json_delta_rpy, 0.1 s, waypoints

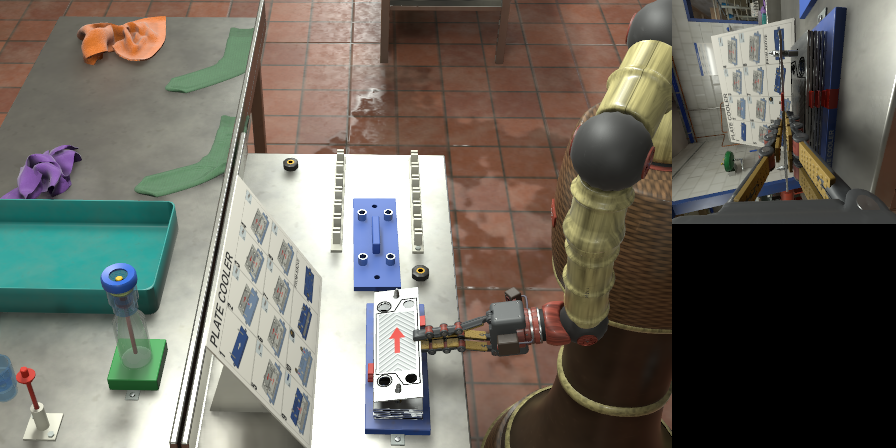R 443 321 931, 98 6 -20, -20 -2 -98, 4. Base. Camera 467 1456 2160, 9 -76 -65, -99 -10 -1

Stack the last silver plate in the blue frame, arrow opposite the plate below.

{"arm": {"position": {"x": 0.9, "y": -0.5, "z": -10.0}, "rotation": {"roll": 0.0, "pitch": 0.6, "yaw": 0.0}, "grip": 0.08}, "base": {"forward": -0.1, "left": 0.1, "turn_left": 0.0}}
